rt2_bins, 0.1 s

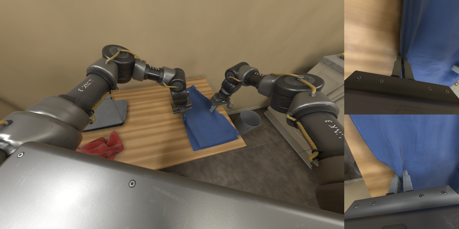R 618 -155 826, -12 19 -97, -54 81 23, 9. L 535 31 827, 7 -16 -99, 42 -89 17, 5. Base. Head 12 56. Camera 120 14 1443, 55 12 -83, 21 -98 0

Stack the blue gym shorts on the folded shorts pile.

0 128 128 133 128 128 128 239 128 128 133 128 128 128 255 128 128 128 128 128
